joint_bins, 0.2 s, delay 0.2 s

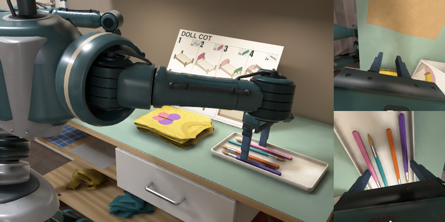R joints 82 53 -96 82 90 -83 -62, 490 -335 25, -12 0 -99, -99 -2 12, 110. L joints 92 47 -91 111 91 -90 -26, 427 185 129, 0 0 -100, 100 0 0, 36. Torso joints 312. Base. Camera -386 -737 568, 70 58 -41, 65 -76 1

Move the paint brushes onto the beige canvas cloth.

126 133 128 137 122 136 133 255 128 128 128 128 128 128 128 84 128 128 128 128
